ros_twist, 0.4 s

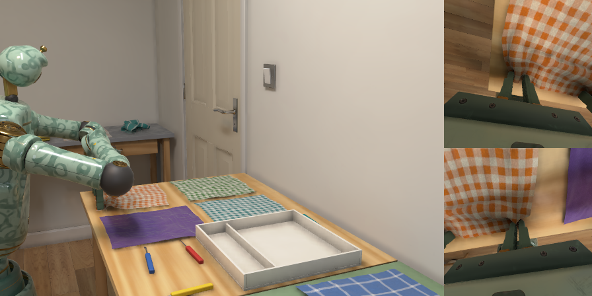R 383 -90 13, 0 1 -100, 1 -100 -1, 6. L 392 74 13, -1 -1 -100, 1 -100 1, 19. Base. Camera 199 -1601 521, 37 90 -21, 92 -38 -1

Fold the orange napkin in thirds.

right_twist: {linear: {x: 0.001, y: -0.007, z: -0.003}, angular: {x: 0.01, y: -0.01, z: 0.00}}
right_gripper: {position: 0.041}
left_twist: {linear: {x: 0.000, y: 0.009, z: 0.000}, angular: {x: 0.01, y: -0.01, z: 0.00}}
left_gripper: {position: 0.040}
cmd_vel: {linear: {x: 0.000, y: 0.000}, angular: {z: 0.000}}
